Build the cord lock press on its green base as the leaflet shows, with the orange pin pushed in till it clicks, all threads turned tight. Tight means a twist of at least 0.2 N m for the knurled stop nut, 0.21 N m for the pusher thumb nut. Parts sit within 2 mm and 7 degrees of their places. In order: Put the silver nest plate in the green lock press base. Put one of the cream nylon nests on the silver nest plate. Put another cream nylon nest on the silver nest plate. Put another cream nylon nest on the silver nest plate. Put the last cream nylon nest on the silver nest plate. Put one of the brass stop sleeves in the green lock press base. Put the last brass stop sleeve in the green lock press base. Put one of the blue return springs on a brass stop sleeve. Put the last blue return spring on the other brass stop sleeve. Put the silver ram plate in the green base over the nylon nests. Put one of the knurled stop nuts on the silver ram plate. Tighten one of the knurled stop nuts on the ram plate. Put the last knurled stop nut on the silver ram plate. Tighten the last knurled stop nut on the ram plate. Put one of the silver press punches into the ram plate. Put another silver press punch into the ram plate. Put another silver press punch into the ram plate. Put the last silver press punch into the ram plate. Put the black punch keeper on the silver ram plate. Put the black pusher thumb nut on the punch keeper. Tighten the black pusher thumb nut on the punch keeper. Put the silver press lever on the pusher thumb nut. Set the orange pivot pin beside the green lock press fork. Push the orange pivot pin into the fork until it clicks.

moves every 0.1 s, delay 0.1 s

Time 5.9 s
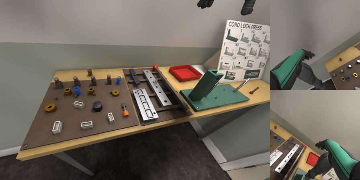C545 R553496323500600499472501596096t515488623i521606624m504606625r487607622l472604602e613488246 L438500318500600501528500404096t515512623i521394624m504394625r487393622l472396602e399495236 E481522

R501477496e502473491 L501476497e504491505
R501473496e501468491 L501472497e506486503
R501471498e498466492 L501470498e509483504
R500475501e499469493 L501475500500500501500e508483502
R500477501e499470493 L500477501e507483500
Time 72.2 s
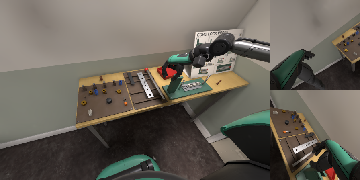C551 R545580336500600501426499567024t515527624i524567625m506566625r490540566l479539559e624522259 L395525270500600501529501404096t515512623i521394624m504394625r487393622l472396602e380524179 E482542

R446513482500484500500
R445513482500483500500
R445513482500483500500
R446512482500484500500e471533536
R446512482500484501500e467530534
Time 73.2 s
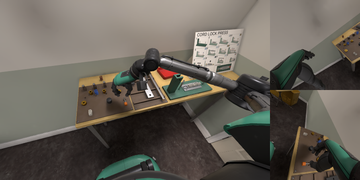C551 R488593318500600500401500515024t515527624i524567625m506566625r490540566l479539559e596555295 L395525270500600501529501404096t515512623i521394624m504394625r487393622l472396602e381524179 E482542

R446512482500483501500
R446512482500484501500
R446512482501484501500
R448514482501486501500
R456515485500488501500e456504504
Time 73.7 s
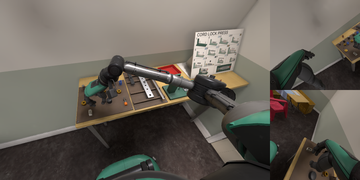C551 R460600309500600500401500484024t515527624i524567625m506566625r490540566l479539559e568563303 L395525270500600501529501404096t515512623i521394624m504394625r487393622l472396602e381524179 E482542

R471516491500491501500
R485516496500494501500
R495513499
R500509500
hold
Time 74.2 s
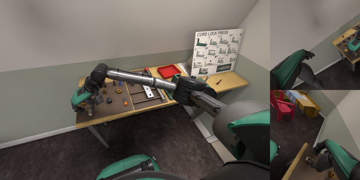C551 R448607305499600499404499473024t515527624i524567625m506566625r490540566l479539559e554566304 L395525270500600501529501404096t515512623i521394624m504394625r487393622l472396602e381524179 E482542

hold
R500500500
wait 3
R501504500501499500500
R502508500501499499500
R502510501
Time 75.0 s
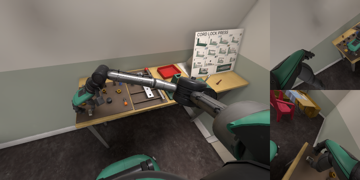C551 R449609305499600500404499472024t515527624i524567625m506566625r490540566l479539559e554566304 L395525270500600501529501404096t515512623i521394624m504394625r487393622l472396602e381524179 E482542

R501509500
R500507500
R500505500
hold
hold
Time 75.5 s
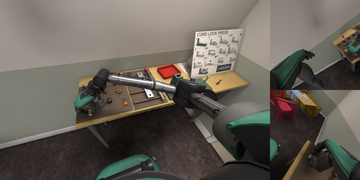C551 R449613305500600500404500472024t515527624i524567625m506566625r490540566l479539559e554568303 L395525270500600501529501404096t515512623i521394624m504394625r487393622l472396602e381524179 E482542

hold
Rt500505500i500495500m500495500
hold
Rt500505500i500495500m500495500
Rt500505500i500495500m500495500
Rt500504500i500495500m500495500
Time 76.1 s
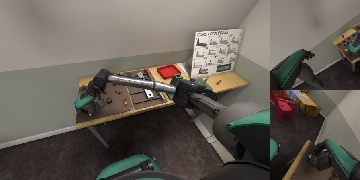C551 R449613305500600500404500472015t515532624i524562625m506561625r490540566l479539559e555568303 L395525270500600501529501404096t515512623i521394624m504394625r487393622l472396602e381524179 E482542

Rt500505500i500495500m500495500
Rt500502499i500499499m500499499
Rt500507498i499498499m500498499r500500499l500500499
Rt501511496i499496498m500496498r500500497l500500497
Rt501512496i499495498m500495497l501500497
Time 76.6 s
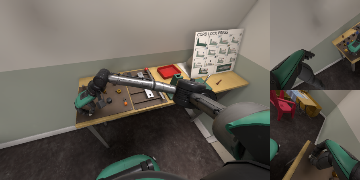C551 R449613305500600500404500472009t515534625i524559625m506558625r490540566l479539559e555568303 L395525270500600501529501404096t515512623i521394624m504394625r487393622l472396602e381524179 E482542

R500494500i499494498m500494497r500500497
R501485500r500500497l501501498
R508478506500503500500m499494498l500500498
R521478514500508500500r500500497l500500498
R534480523500512500500i499494498l500500498
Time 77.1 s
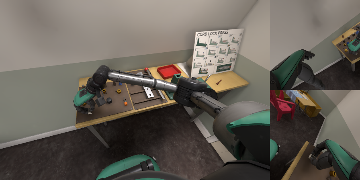C551 R450608306500600500404500474007t516536624i524558625m507558625r490540561l479540555e556566304 L395525270500600501529501404096t515512623i521394624m504394625r487393622l472396602e381524179 E482542

R542483528500514500500r500501497l500501498
R545484531499515500500
R546485532499516500500
R546485531500517500500r500501498l500501499e541485492
R547485529500517499500e540483490
